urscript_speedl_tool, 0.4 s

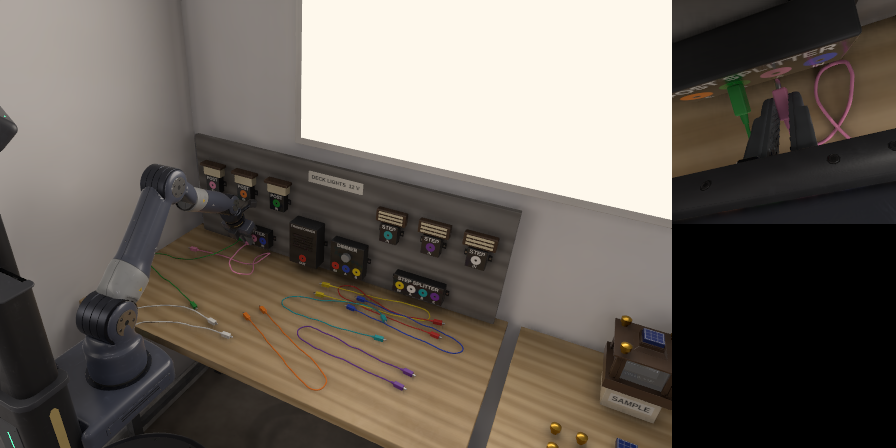R -282 970 1580, 22 88 42, 89 0 -46, 12. Base. Camera 1037, 2 49 87, 100 -4 0

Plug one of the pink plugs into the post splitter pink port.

speedl(in_tool([0.044, 0.000, 0.024, 0.00, 0.00, 0.00]), a=5)
rq_move(255)
set_base([0.000, 0.000, 0.000])
